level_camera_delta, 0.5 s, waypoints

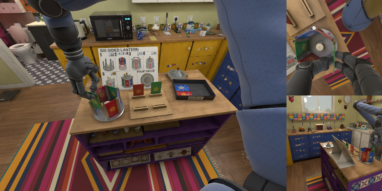R -246 351 391, 0 100 0, -38 0 -93, 0, tips 0 -10 175, 15 9 178, -15 9 177. Camera 554, 0 68 73, 100 0 0

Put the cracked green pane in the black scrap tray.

R525420514498507501501t500528483i500478488m500479489
